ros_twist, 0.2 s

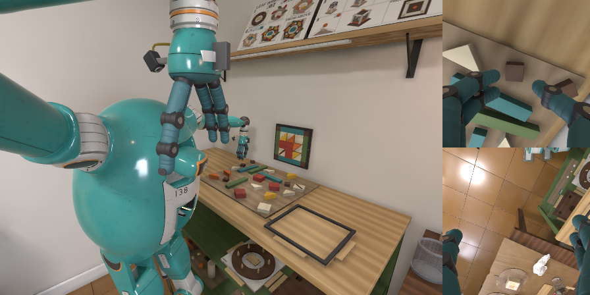R 327 -250 451, 0 0 -100, 0 100 0, 126, tips 0 -75 146, 12 74 147, -12 74 147. L 85 773 75, 0 -1 -100, 16 99 -1, 38, tips 0 28 145, 12 -27 146, -12 -27 146. Base. Camera 472 -506 534, -38 88 -28, 92 39 0

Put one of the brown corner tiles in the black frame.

right_twist: {linear: {x: 0.000, y: 0.000, z: 0.000}, angular: {x: 0.00, y: 0.00, z: 0.00}}
right_gripper: {position: 0.126}
right_thumb: {thumb_x: 0.000, thumb_y: 0.000, thumb_z: 0.000}
right_index: {index_x: 0.000, index_y: 0.000, index_z: 0.000}
right_middle: {middle_x: 0.000, middle_y: 0.000, middle_z: 0.000}
left_twist: {linear: {x: 0.006, y: -0.017, z: -0.088}, angular: {x: 0.04, y: 0.00, z: -0.06}}
left_gripper: {position: 0.038}
left_thumb: {thumb_x: 0.000, thumb_y: 0.000, thumb_z: 0.000}
left_index: {index_x: 0.000, index_y: 0.000, index_z: 0.000}
left_middle: {middle_x: 0.000, middle_y: 0.000, middle_z: 0.000}
cmd_vel: {linear: {x: 0.000, y: 0.000}, angular: {z: 0.00}}
